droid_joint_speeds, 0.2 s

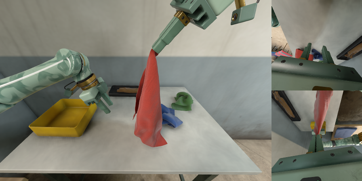R joints 140 35 -75 94 154 -99 8, 477 -56 1217, 21 57 -79, -97 0 -26, 2. L joints 106 42 -71 105 134 -104 5, 529 120 972, 6 -38 -92, 100 -2 7, 37. Torso joints 188. Base. Head 0 32. Camera 227 0 1242, 85 0 -52, 0 -100 0

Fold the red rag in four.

[0.00, 0.00, 0.00, 0.00, 0.00, 0.00, 0.00, 0.99, -0.43, 0.25, 0.37, 0.29, -0.21, 0.58, -0.35, 0.67, 0.000, 0.000, 0.000, 0.00, 0.00, 0.00]
